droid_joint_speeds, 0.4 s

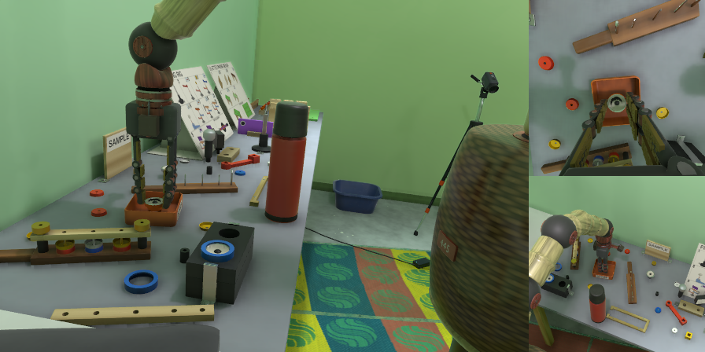R joints 13 51 18 69 0 41 -102, 716 -157 45, 0 0 -100, -100 1 0, 38. Torso joints 183. Camera 542 586 350, -5 -95 -32, -100 2 8

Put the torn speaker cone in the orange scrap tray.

[0.00, 0.01, 0.00, -0.01, 0.00, 0.00, 0.00, 0.73, 0.000]
